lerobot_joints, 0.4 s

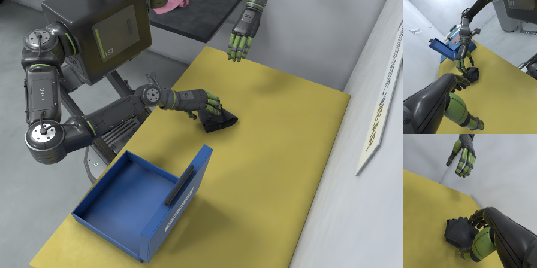R joints 82 37 -93 120 -142 36 -131, 435 53 54, 22 34 -92, 49 78 40, 61, tips 15 9 124, 21 85 126, 4 85 125, -12 85 122, -27 87 110. L joints 87 80 -72 110 125 -75 -48, 382 284 143, 3 -8 -100, -22 97 -9, 88, tips 15 5 124, 21 -98 125, 4 -98 125, -12 -99 121, -28 -96 106. Torso joints 296. Base. Camera 921 -498 906, -40 44 -80, 74 67 0
{"right_j1.pos": 81.8, "right_j2.pos": 36.5, "right_j3.pos": -93.3, "right_j4.pos": 120.2, "right_j5.pos": -141.5, "right_j6.pos": 36.0, "right_j7.pos": -130.7, "right_grip.pos": 64, "right_thumb_x.pos": 14.8, "right_thumb_y.pos": 8.6, "right_thumb_z.pos": 124.2, "right_index_x.pos": 20.8, "right_index_y.pos": 84.7, "right_index_z.pos": 125.5, "right_middle_x.pos": 3.8, "right_middle_y.pos": 84.6, "right_middle_z.pos": 125.2, "right_ring_x.pos": -12.2, "right_ring_y.pos": 85.3, "right_ring_z.pos": 122.0, "right_little_x.pos": -27.4, "right_little_y.pos": 87.4, "right_little_z.pos": 109.6, "left_j1.pos": 87.4, "left_j2.pos": 80.4, "left_j3.pos": -72.4, "left_j4.pos": 110.0, "left_j5.pos": 125.1, "left_j6.pos": -74.6, "left_j7.pos": -47.9, "left_grip.pos": 92, "left_thumb_x.pos": 15.1, "left_thumb_y.pos": 5.0, "left_thumb_z.pos": 124.5, "left_index_x.pos": 21.2, "left_index_y.pos": -98.3, "left_index_z.pos": 125.4, "left_middle_x.pos": 4.2, "left_middle_y.pos": -98.2, "left_middle_z.pos": 125.4, "left_ring_x.pos": -12.4, "left_ring_y.pos": -99.0, "left_ring_z.pos": 121.4, "left_little_x.pos": -27.6, "left_little_y.pos": -96.4, "left_little_z.pos": 106.4, "t1.pos": 295.6, "forward.pos": 0.0, "left.pos": 0.0, "turn_left.pos": 0.0}

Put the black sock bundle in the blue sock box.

{"right_j1.pos": 77.4, "right_j2.pos": 36.1, "right_j3.pos": -93.6, "right_j4.pos": 118.7, "right_j5.pos": -146.4, "right_j6.pos": 34.7, "right_j7.pos": -130.4, "right_grip.pos": 52, "right_thumb_x.pos": 14.8, "right_thumb_y.pos": 15.6, "right_thumb_z.pos": 124.2, "right_index_x.pos": 20.8, "right_index_y.pos": 80.7, "right_index_z.pos": 125.5, "right_middle_x.pos": 3.8, "right_middle_y.pos": 79.6, "right_middle_z.pos": 125.2, "right_ring_x.pos": -12.2, "right_ring_y.pos": 80.3, "right_ring_z.pos": 122.0, "right_little_x.pos": -27.4, "right_little_y.pos": 83.4, "right_little_z.pos": 109.6, "left_j1.pos": 87.3, "left_j2.pos": 80.4, "left_j3.pos": -72.4, "left_j4.pos": 109.9, "left_j5.pos": 125.1, "left_j6.pos": -74.6, "left_j7.pos": -48.0, "left_grip.pos": 92, "left_thumb_x.pos": 15.2, "left_thumb_y.pos": 4.9, "left_thumb_z.pos": 124.5, "left_index_x.pos": 21.2, "left_index_y.pos": -98.5, "left_index_z.pos": 125.4, "left_middle_x.pos": 4.3, "left_middle_y.pos": -97.8, "left_middle_z.pos": 125.6, "left_ring_x.pos": -12.4, "left_ring_y.pos": -99.5, "left_ring_z.pos": 121.5, "left_little_x.pos": -28.1, "left_little_y.pos": -99.0, "left_little_z.pos": 105.0, "t1.pos": 295.6, "forward.pos": 0.0, "left.pos": 0.0, "turn_left.pos": 0.0}
